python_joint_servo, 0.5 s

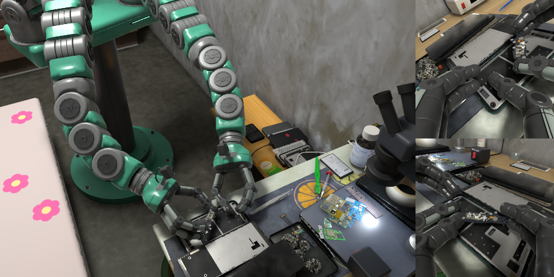R joints -24 28 29 10 96 17 -47, 962 -298 31, 90 33 -29, 39 -91 16, 50, tips 0 -35 145, 12 28 146, -12 37 146. L joints -27 33 6 2 73 9 -16, 983 -225 24, 66 -63 -40, -75 -55 -37, 11, tips 0 14 145, 12 -14 147, -12 -14 147. Camera 1308 -615 702, -53 51 -68, 70 71 -1
right.servo_j([-0.415, 0.494, 0.514, 0.183, 1.667, 0.289, -0.822])
right.gripper.move(0.050)
right.move_thumb(0.000, -0.035, 0.145)
right.move_index(0.012, 0.028, 0.146)
right.move_middle(-0.012, 0.037, 0.146)
left.servo_j([-0.465, 0.579, 0.101, 0.035, 1.278, 0.164, -0.273])
left.gripper.move(0.011)
left.move_thumb(0.000, 0.014, 0.145)
left.move_index(0.012, -0.014, 0.147)
left.move_middle(-0.012, -0.014, 0.147)

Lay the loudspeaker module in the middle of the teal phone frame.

right.servo_j([-0.417, 0.503, 0.515, 0.179, 1.683, 0.294, -0.820])
right.gripper.move(0.035)
right.move_thumb(0.000, -0.029, 0.144)
right.move_middle(-0.012, 0.029, 0.145)
left.servo_j([-0.456, 0.584, 0.095, 0.029, 1.268, 0.163, -0.260])
left.gripper.move(0.014)
left.move_thumb(0.000, 0.017, 0.146)
